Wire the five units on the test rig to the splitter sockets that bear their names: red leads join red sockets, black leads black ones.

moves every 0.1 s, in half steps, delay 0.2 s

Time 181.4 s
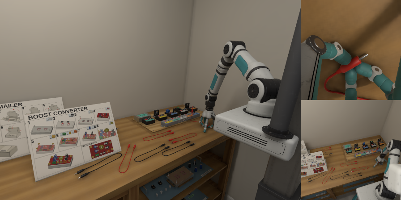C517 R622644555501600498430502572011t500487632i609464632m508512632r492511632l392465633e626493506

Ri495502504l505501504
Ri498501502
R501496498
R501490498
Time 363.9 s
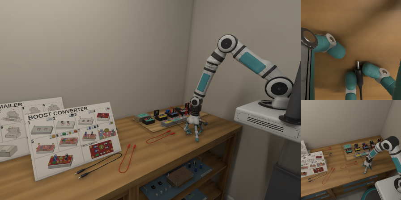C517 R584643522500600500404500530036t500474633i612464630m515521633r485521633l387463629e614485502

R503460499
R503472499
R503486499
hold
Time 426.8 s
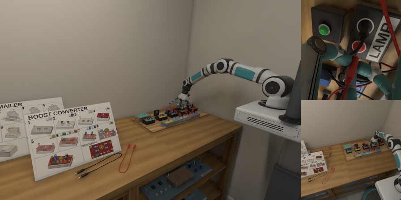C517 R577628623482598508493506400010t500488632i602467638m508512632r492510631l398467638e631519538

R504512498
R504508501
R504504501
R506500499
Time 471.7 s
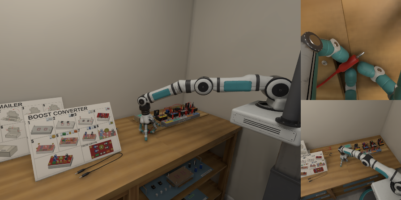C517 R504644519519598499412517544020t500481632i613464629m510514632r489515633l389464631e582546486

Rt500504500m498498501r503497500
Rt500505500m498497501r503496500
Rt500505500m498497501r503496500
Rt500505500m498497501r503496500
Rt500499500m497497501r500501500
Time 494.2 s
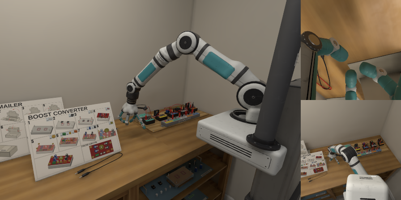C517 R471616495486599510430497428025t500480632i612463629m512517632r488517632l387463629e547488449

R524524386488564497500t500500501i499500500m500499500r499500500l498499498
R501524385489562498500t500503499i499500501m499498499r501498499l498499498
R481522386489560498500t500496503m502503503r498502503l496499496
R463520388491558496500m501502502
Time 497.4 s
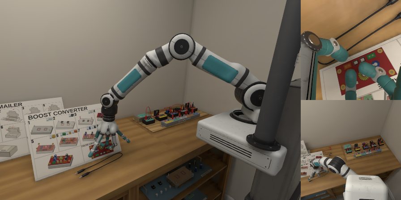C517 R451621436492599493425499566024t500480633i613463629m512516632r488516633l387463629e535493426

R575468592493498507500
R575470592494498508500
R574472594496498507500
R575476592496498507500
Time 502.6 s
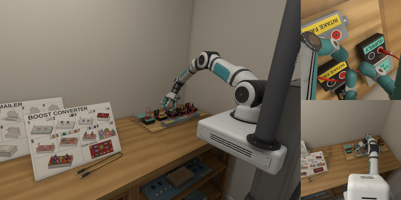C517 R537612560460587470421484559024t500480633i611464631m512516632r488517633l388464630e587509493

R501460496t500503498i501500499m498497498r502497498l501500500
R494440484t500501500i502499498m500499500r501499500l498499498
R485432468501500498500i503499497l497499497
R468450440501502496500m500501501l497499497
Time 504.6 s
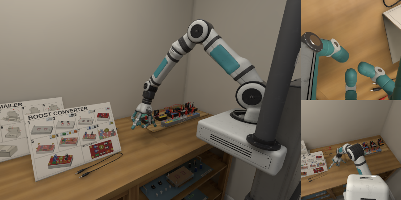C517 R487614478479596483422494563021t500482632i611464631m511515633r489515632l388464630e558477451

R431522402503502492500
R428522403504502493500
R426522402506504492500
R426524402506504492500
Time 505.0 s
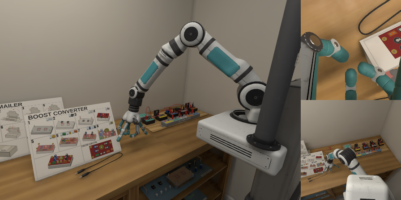C517 R472619457485598487423497564021t500482632i611464631m511515633r489515632l388464630e547482440

R427524405506502492500
R425524408504502493500
R422522408504504493500
R422524408506504492500
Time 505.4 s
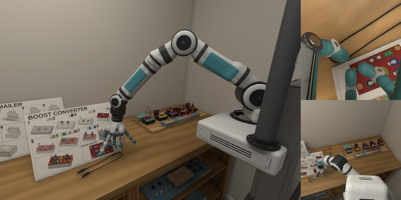C517 R456625436492599492424499565021t500482632i611464631m511515633r489515632l388464630e536491429

R423524411506502492500
R429524420504502493500
R436522430505502496500
R451520445504502498500
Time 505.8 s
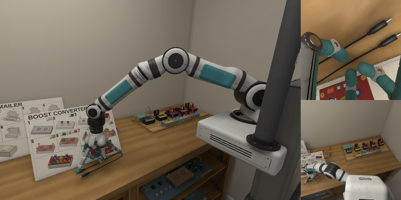C517 R439631417498600496426501567021t500482632i611464631m511515633r489515632l388464630e526508417

R466516460501502498500
R482508480
R495502494500500500500
hold
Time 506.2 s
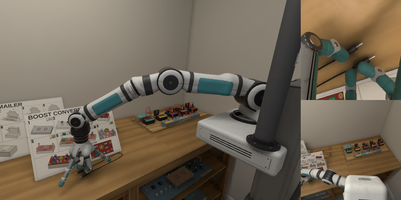C517 R429635406501600499427502568021t500482632i611464631m511515633r489515632l388464630e522528410

hold
hold
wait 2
R506496502
hold
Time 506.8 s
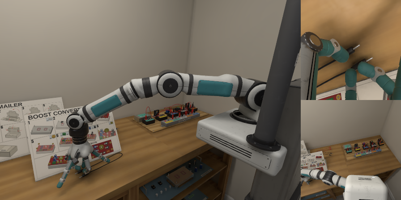C517 R429635406501600499427502568021t500482632i611464631m511515633r489515632l388464630e521530410

hold
hold
R508514503500490500500t500499500m501501500r499501500
R511530505500480500500
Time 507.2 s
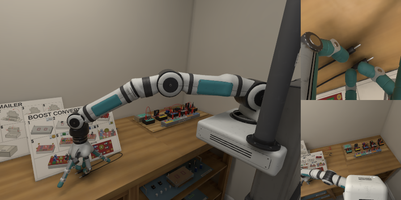C517 R429635406501600499427502568021t500482632i611464631m511515633r489515632l388464630e521530410

R510536507502480501500t500499500
R505530503501486503500
R504522501
R504512501
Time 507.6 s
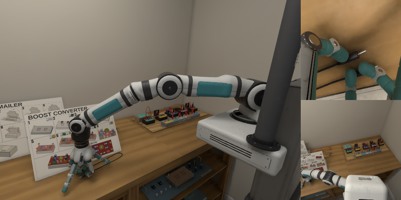C517 R430642408501600499419501559023t500481633i611464631m511516633r488516632l388464630e521533410

R504504501500500500500
hold
Rr500502502
Rt500502500m499499500r500501502l499500499
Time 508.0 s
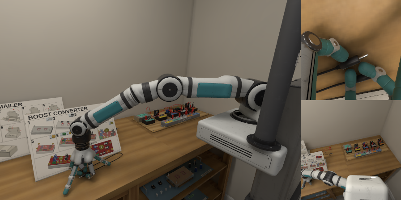C517 R430644408501600499418501558023t500480633i611464631m512516632r488515631l388464630e521535411

Rt500505500m497496500r502498501
hold
Rt500505500m497497500r503497501
Rt500505500m497496500r503497501
Rt500499500m500500501
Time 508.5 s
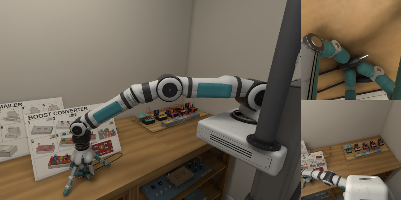C517 R430644408501600499418501558017t500484633i611464631m510513632r489513632l389464631e521535410

Rt500499500r504497500
Rt500503498i501500499m499498498r501499498
Ri499501501r500500499l501500500
Ri497501502l502501502
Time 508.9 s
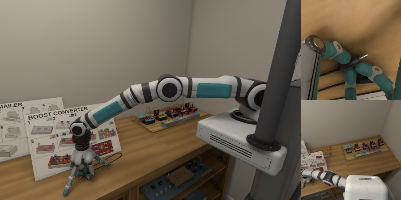C517 R430644408501600499418501558013t500485633i611464631m508512633r492510633l390464631e521535411

R504498498i497501502l502501502
Rl501500501
hold
hold
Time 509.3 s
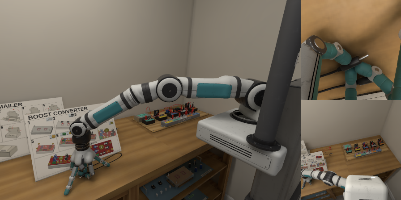C517 R430644408501600499418501558011t500487633i607466634m508512632r492511632l392465634e521535411

R504496501i500499500m500498499r500498499
R504488501
R506470502
R511450505500498500500
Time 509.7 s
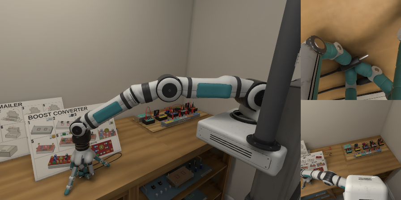C517 R430644407501600499418502558011t500487633i606466636m508512632r492511632l392465634e521535411

R529434517500492500500
R550430534503486499500
R571438548503478499500
R586452558501474498500
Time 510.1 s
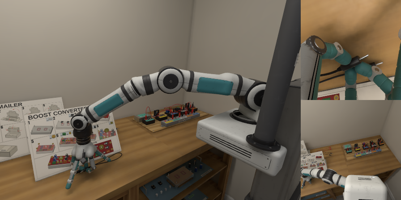C517 R433635409501600499417502556011t500487633i606465635m508512632r492511632l393465634e522523411

R594462564501470498500
R599470567504470498500
R603480570504470498500
R603488570502468497500
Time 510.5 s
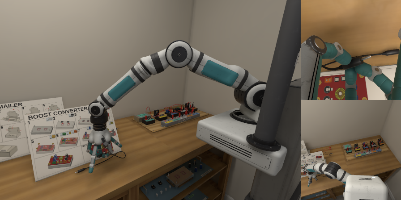C517 R449625421501600500408501539011t500487633i606465635m508512632r492511632l393465634e530500417

R603494570502468497500
R603498570502468497500
R604498571502468497500
R604498571504468498500
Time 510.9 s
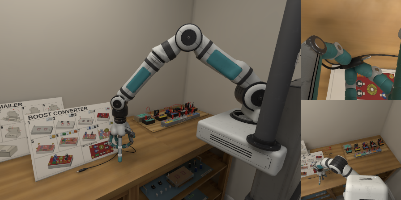C517 R470622437501600503401501517011t500487633i606465635m508512632r492511632l393465634e540485424

R604498571504468498500
R603498570503468495500
R601498571503468495500
R601500571502468497500
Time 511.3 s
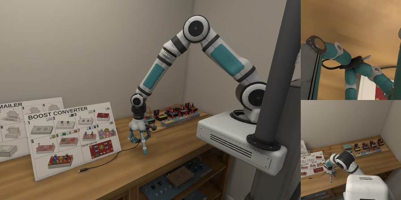C517 R492622452502600505400502493011t500487633i606465635m508512632r492511632l393465634e549477431

R604498571502470497500
R604498571502470497500
R603498570503468495500m501499500r499498499l501501501
R603498570503468495500
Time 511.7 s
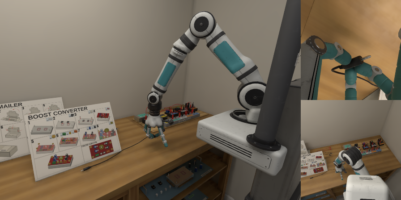C517 R514622468503600507405505470011t500487633i606465635m508511632r492511632l393465634e558472440

R603498570503468495500
R601500571503468495500
R601506571503468495500
R603510570503468495500
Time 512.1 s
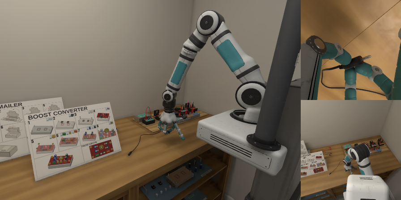C517 R535622483504600509415508448012t500487633i606465635m508512632r491511632l393466635e568469448

R600516570503470495500
R598522569503470495500
R587518571501472496500
R569510573501476496500
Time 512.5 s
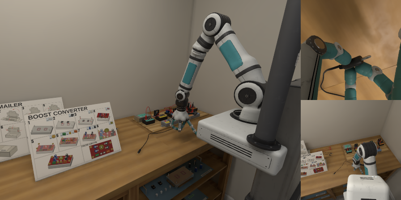C517 R557625498504599511430511430012t500487633i606465635m508512632r491511632l393466635e578469458

R527490578502484497500
R484468584502490497500
R455456588
R441458590
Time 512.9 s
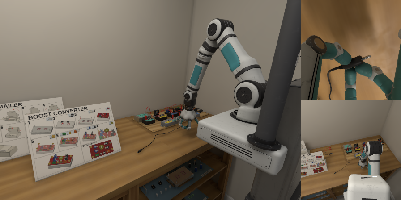C517 R570627514504599512443513419012t500487633i606465635m508512632r491511632l393466635e585472466

R433474592
R434496590502500501500
R447526575
R464550553
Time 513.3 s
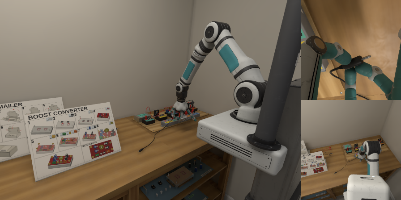C517 R558619534505599513445514417012t500487633i606465635m508512632r491511632l393466635e582476469

R481554528
R493544510
R501534498
R502528497
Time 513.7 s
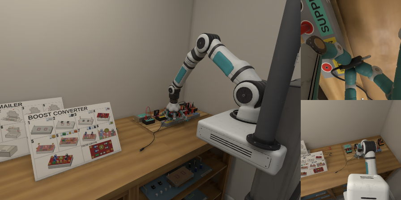C517 R549628546505599513445514417012t500487633i606465635m508512632r491511632l393466635e577489478

R501522498
R501518498
R502516497
R503518495
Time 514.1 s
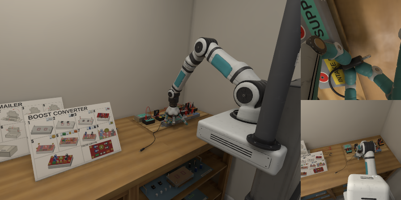C517 R549634546505599513445514418012t500487633i606465635m508512633r491511632l393466635e575493480

R504524493t500503498m500498499r499500502
R506526492t500503498m499498499r501501501
R506518495
R505494496t500502499r499498500
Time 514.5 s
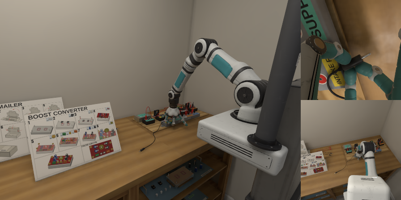C517 R549636545503599514445513417011t500487633i606465635m509512633r494510630l393466635e575494481

R507472493
R507450490r500497498
R496430499500508500500
R482420512500516500500
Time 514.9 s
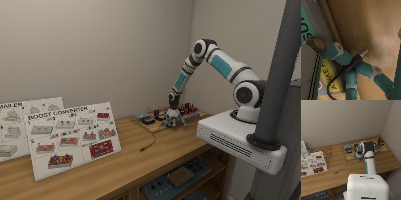C517 R550637544504599514445514418011t500487633i606465635m509512633r492511632l393466635e575493481

R459430532502532501500
R439452548503546502500
R425484558505556503500
R420510561505558503500
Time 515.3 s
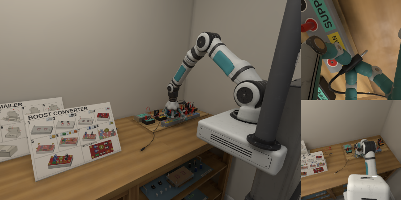C517 R546622547506599514435514425011t500487633i606465635m508512633r493511632l393466635e576487476

R431534552504550505500
R447550539505540503500
R471548521505524503500
R490538508503510502500
